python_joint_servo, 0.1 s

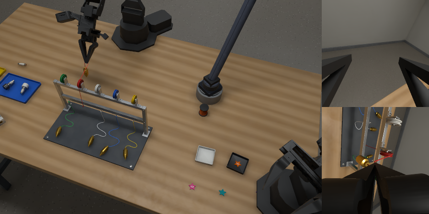R joints 38 -16 118 1 35 76, 381 -220 225, 54 43 -72, 42 60 68, 0. L joints 31 -76 143 -41 48 -131, 257 469 320, 96 0 -27, 4 -98 17, 66. Camera 569 504 907, -33 -50 -80, -83 56 0
right.servo_j([0.656, -0.286, 2.058, 0.023, 0.608, 1.330])
right.gripper.move(0.000)
left.servo_j([0.542, -1.326, 2.503, -0.721, 0.845, -2.280])
left.gripper.move(0.066)

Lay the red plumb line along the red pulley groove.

right.servo_j([0.653, -0.280, 2.151, 0.032, 0.480, 1.315])
